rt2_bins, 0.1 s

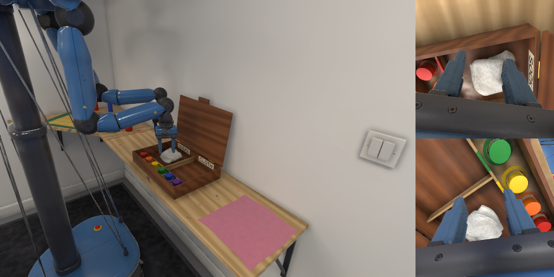R 371 -284 126, 0 0 -100, -91 42 0, 51. L 457 -87 126, 0 -1 -100, 92 -38 1, 51. Base. Camera -129 -1136 627, 61 68 -40, 76 -65 5

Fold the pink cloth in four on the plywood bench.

0 128 128 128 128 128 128 116 128 128 128 128 128 127 117 128 128 128
